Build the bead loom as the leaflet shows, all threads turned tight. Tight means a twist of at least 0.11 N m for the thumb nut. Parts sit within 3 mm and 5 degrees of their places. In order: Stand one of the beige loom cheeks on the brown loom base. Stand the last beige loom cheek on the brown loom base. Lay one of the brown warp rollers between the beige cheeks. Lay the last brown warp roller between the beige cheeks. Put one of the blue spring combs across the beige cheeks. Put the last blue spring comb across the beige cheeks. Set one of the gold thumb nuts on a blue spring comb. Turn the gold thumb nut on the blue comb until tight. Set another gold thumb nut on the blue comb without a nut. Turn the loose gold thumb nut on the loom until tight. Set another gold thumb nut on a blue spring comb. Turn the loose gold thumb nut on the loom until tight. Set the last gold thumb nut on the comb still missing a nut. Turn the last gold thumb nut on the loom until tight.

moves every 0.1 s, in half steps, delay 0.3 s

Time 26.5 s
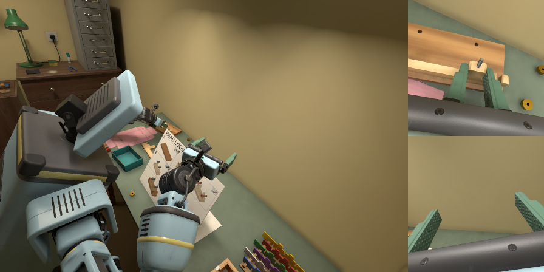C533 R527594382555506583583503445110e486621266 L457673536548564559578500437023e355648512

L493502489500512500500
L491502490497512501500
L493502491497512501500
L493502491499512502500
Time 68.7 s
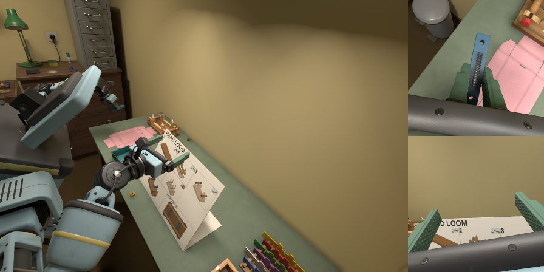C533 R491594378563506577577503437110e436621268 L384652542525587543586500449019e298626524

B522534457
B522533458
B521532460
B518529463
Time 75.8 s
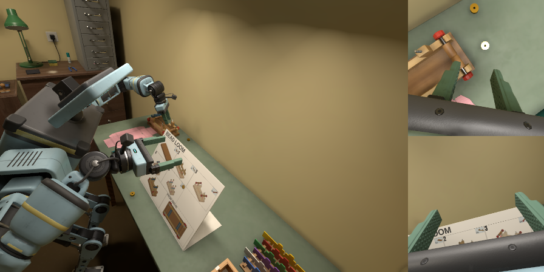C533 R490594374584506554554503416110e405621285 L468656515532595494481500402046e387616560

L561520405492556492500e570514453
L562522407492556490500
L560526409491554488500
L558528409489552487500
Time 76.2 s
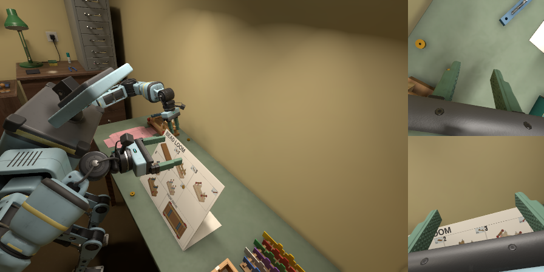C533 R490593374584506554554503416110e405621285 L481660494527593476442496419046e404619550

L554528415489548487500
L541522436491536488500
L526514459496522490500
L513504481498510494500
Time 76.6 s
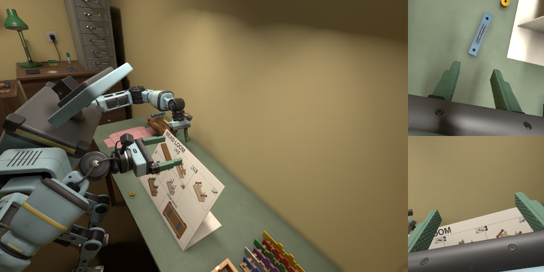C533 R490594374584507554554503416110e405621285 L494665474522589459415497448046e418626537

hold
L500500502500500500500
hold
hold
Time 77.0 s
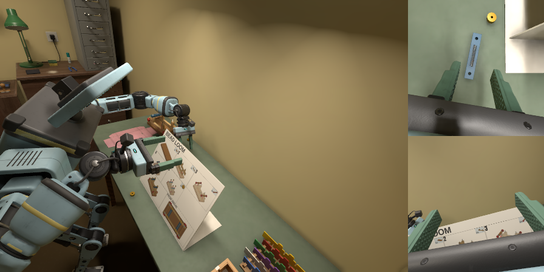C533 R490594374584506554554503416110e405621285 L498667468521587455410500457046e421629533

L502514496
L506534492
L511556485
L515572481
L513570479
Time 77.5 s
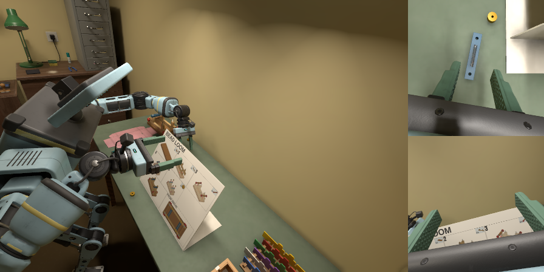C533 R490593374584506554554503416110e405621284 L498671467521587455410500457046e421630532

L511560479e507522484
L509542484
L505526488500498500500
L502512494
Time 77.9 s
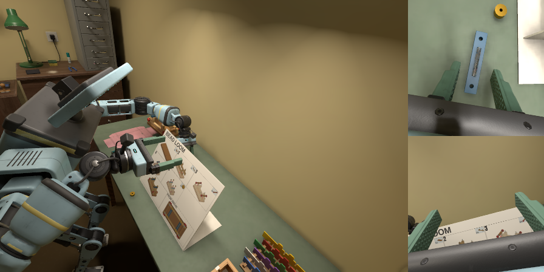C533 R490594374584507554554503416110e405621285 L501685463521587455410500457046e424637528

hold
L500500500
L500500500500500500460
L500500500500500500460
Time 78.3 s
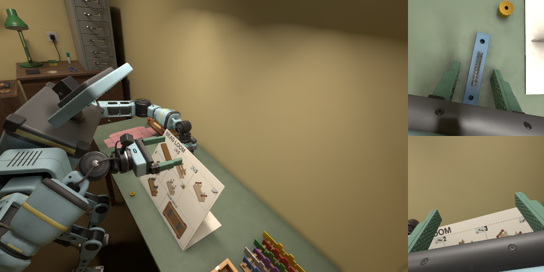C533 R490593374584506554554503416110e405621285 L502689461521587455410500457046e425639526

L500500500500500500460
hold
hold
hold
hold
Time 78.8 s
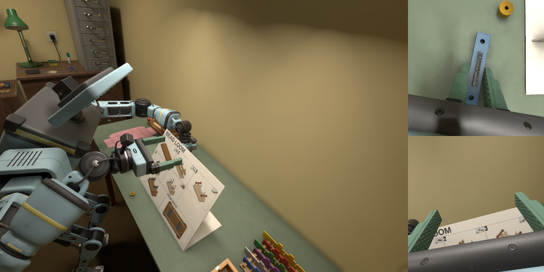C533 R490594374584506554554503416110e405621285 L502689461521587455410500457019e425639526

hold
L498476502
L494454510500494502500
L482452537504476508500
L467460566509458514500
L458464582511446513500
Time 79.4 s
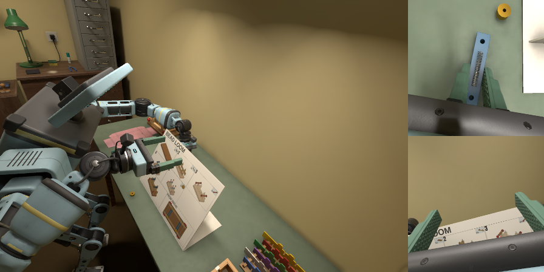C533 R490594374584506554554503416110e405621285 L501684462522587455411499455019e424636528

L454468586511442513500
L452470586511440512500
L452470586508438510500
L454470586508438506500e448464547
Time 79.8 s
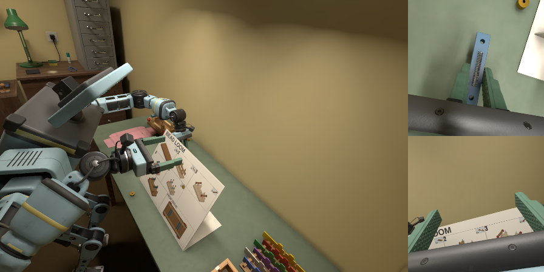C533 R490593374584506555554503416110e405621285 L493676479527592471434496425019e416627540

L454470588508438504500e446464541
L452468588506438500500e444468539
L452470586506438498500
L452466586506438496500
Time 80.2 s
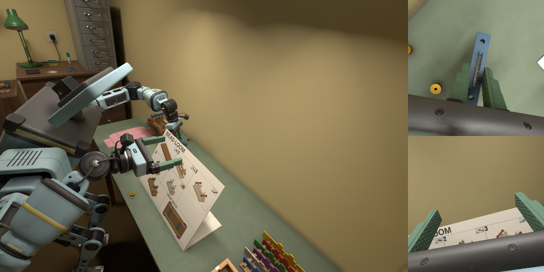C533 R490594374584506555554503416110e405621285 L482669498533594491475499403019e404619550

L452470588506440494500
L452468588505440488500
L452468586505440486500
L454470582503442486500
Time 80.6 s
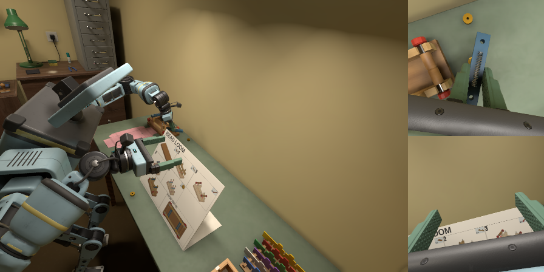C533 R490594374584506555554503416110e405621285 L473663515535593509517503401019e394616556

L460478576503448484500e447498521
L474502549503466488500
L489522521502486496500
L498522504
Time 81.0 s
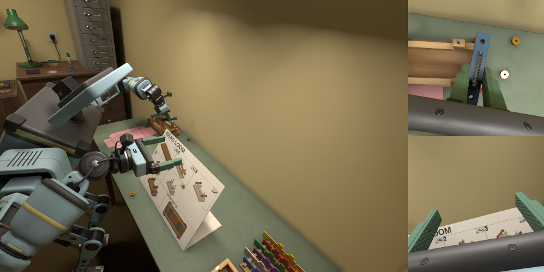C533 R490593374584506555554503416110e405621285 L462657536538588530561500421019e379615564

hold
hold
hold
L500500500
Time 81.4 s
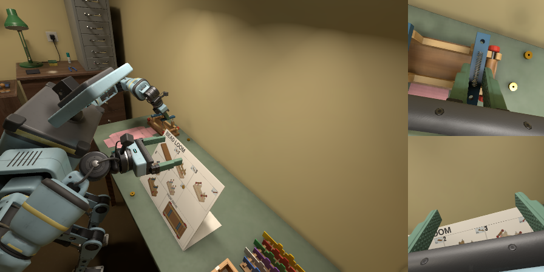C533 R490594374584506554554503416110e405621285 L460660538537587533566500425019e377617564

L500504500
L498506502
L498508502
L498510502
L498512500500500498500
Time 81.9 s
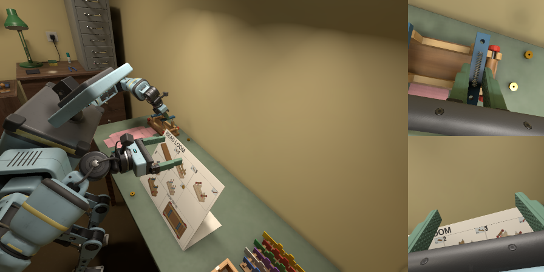C533 R490594374584506554554503416110e405621285 L460660538537587533566500425019e377617565

L498512500
L500512500
L500512500
L500510500
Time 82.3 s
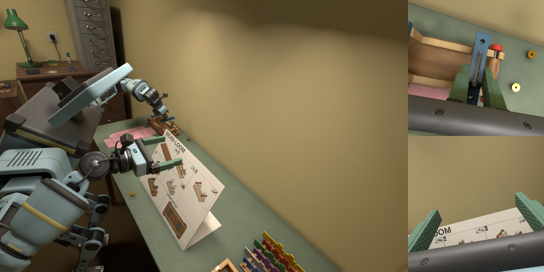C533 R490594374584506554554503416110e405621285 L460663539538586532566499425019e376618565

L500510500
L500512500
L500512500
L500510500
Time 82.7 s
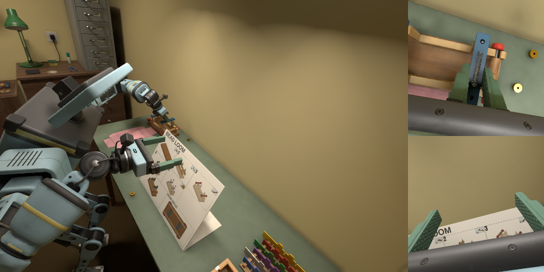C533 R490594374584506554554503416110e405621285 L460665539538587532566499425019e376619565

L500510500
L500508500
L500504500
hold
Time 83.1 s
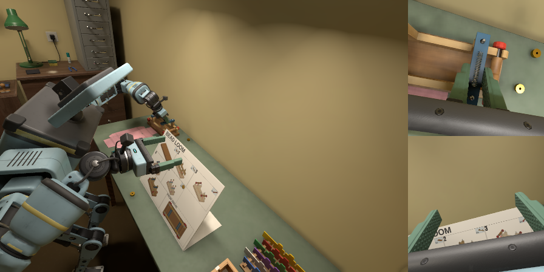C533 R490594374584506554554503416110e405621285 L460668539538587532566499425019e376620565

hold
L500504500500500500513
hold
hold
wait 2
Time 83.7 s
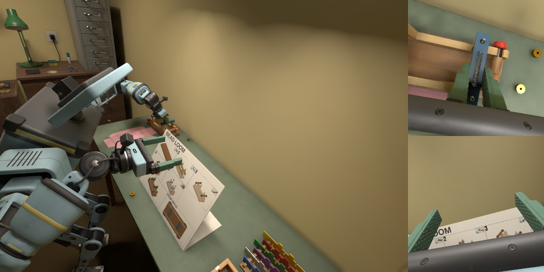C533 R490594374584506554554503416110e405621285 L460668538538587532566499425026e376620565

hold
L498476498
L496454492500500500512
L499450474502496498500
L508462456506490496500e539466480
L525490433512486493500
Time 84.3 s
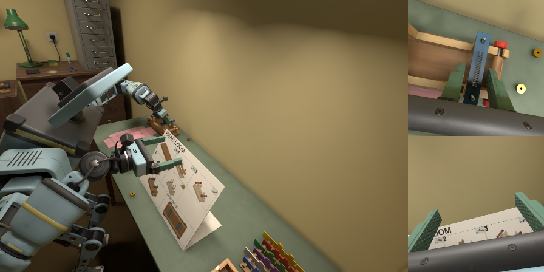C533 R490594374584506554554503416110e405621285 L459667538538587533566499425032e376620565

L536522416515482489500
L540540410515478487500
L540540412515480487500
L534534422513484487500e592502425
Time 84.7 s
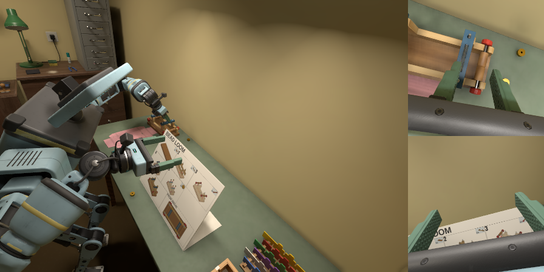C533 R489593374584506554554503416110e405621285 L462660527539583541572501430044e391614558

L525524439510486490500
L514512467506492494500
hold
hold
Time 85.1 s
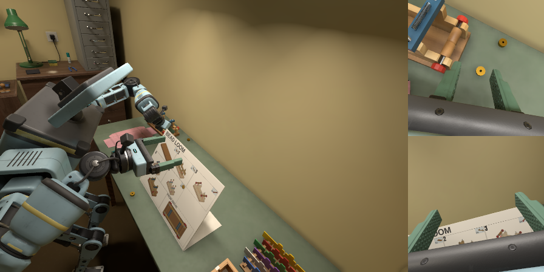C533 R490594374584507554554503416110e405621285 L471668509539574555581501441044e411615542

hold
hold
L504514504
L507530512
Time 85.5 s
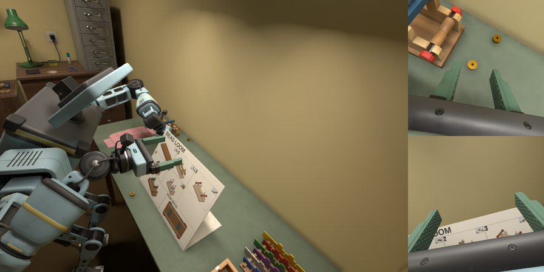C533 R490593374584506554554503416110e405621285 L472669507539572557582500443044e413615541

L511552521
L517566527
L520566531
L517554527
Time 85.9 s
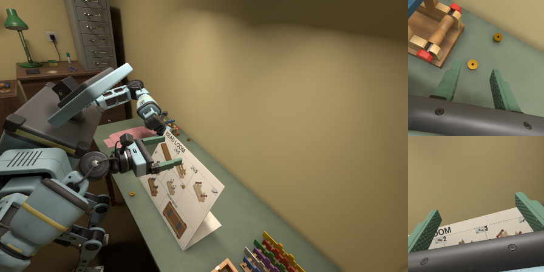C533 R490594374584506554554503416110e405621285 L473673508539572557582500443044e413619542

L513536521
L509522514e500504500
hold
L502502500
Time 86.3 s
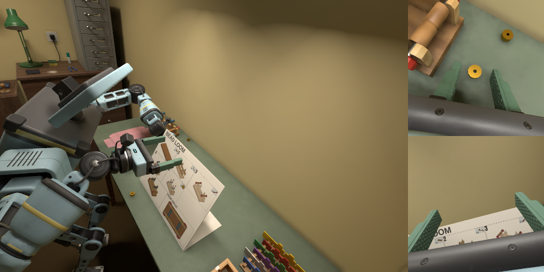C533 R490594374584506554554503416110e405621285 L477686514539572557582500443044e413625543

L500500500
L500500500500500500469
hold
hold
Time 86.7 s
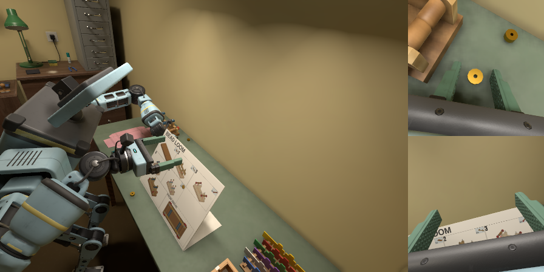C533 R490594374584506554554503416110e405621285 L477689516539572557582500443044e413625543

hold
hold
hold
hold
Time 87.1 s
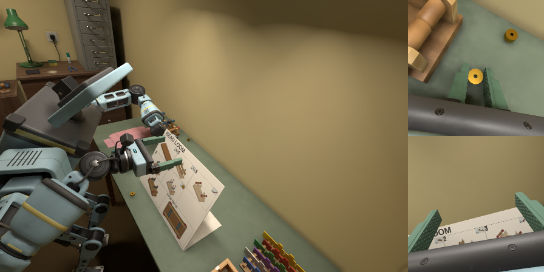C533 R490594374584506554554503416110e405621285 L477689516539572557582500443021e413625543

hold
L498478500
L494456502
L477440511
L455432522
L441430529
L435432531e440466541
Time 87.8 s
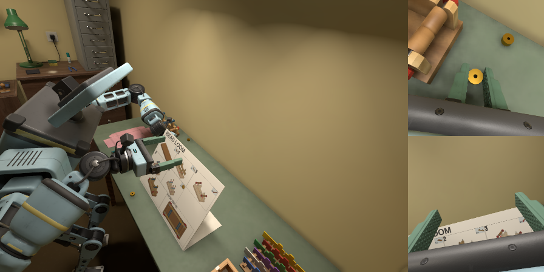C533 R490594374584506554554503416110e405621284 L476682516539572557582500443021e410621545

L433434531500498500500e438468537
L433434529e436474535
L437442529e437480531
L445456527500498500500
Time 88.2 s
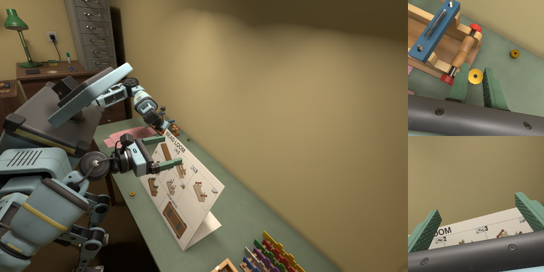C533 R490594374584506555554503416110e405621285 L463667522540572557582500443021e397614554

L467486516
L488516507
L498520502
hold
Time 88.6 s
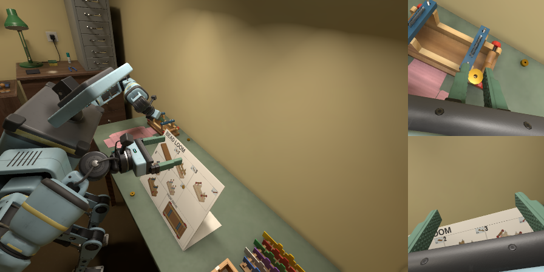C533 R489593374584506555554503416110e405621285 L451656527540572557583499444021e387612559

hold
hold
L506500508
L513502515500500502500
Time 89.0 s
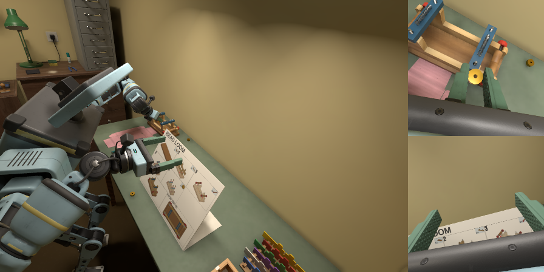C533 R490594374584506554554503416110e405621285 L450659528539572557583499444021e385613560

L517502525
L519504529
L515510521
L506514510
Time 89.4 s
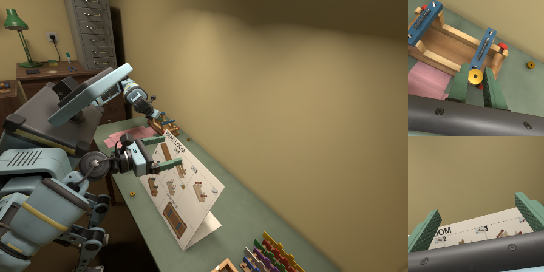C533 R490594374584506554554503416110e405621285 L452659531538572557583500444021e385614561

L502516504
L500516500
L500512500
L500508500
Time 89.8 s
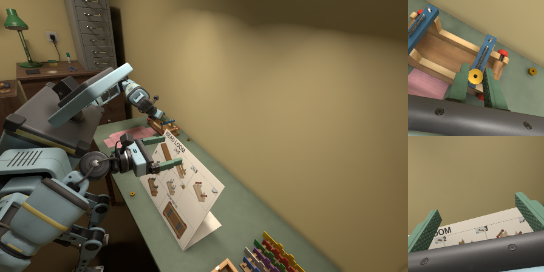C533 R490594374584506554554503416110e405621285 L454662534539572557583500444021e384616562

hold
L500504500
hold
hold
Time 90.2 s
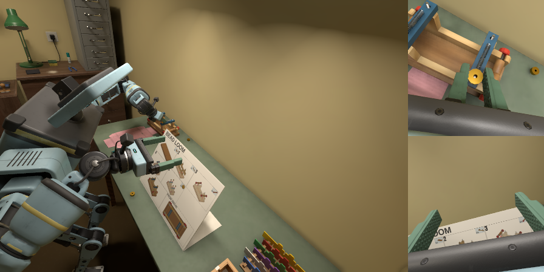C533 R490593374584506554554503416110e405621285 L454663534539572557583500444021e384616562

L500500500500500500500
hold
hold
hold
L500500500500500500511
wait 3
L500502500496500502500
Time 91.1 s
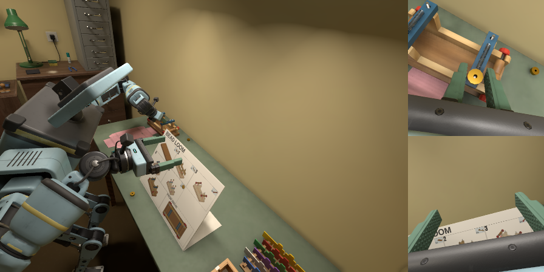C533 R490594374584506554554503416110e405621285 L454663534539572557583500444032e384616562

L500502498488500509500
L500502498481500515500
L498502498469500522500
L496500498459500526500
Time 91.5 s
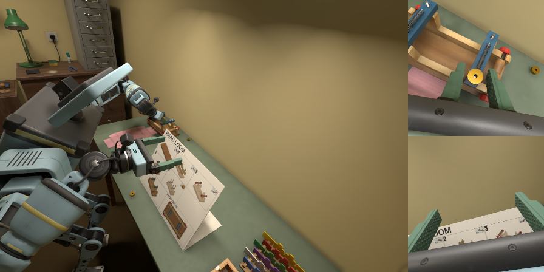C533 R490594374584506554554503416110e405621285 L454664534537575555583500444032e384616562

L496498496455500528500
L498496494455500528500
L498496494457500528500
L498496494461500526500
